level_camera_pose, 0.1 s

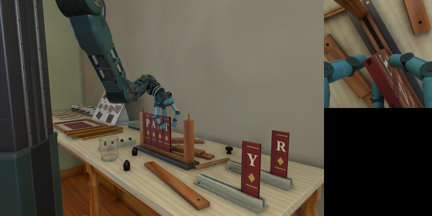R 25 209 1001, 18 93 -32, -90 28 33, 36, tips 0 -26 153, 23 13 153, -23 13 153. Base. Camera 364, 0 13 99, 100 2 0
R506552500518593468410528533036t500500500i500500500m500500500 B500500500

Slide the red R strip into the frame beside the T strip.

R506549500518593468410528533034i500500499
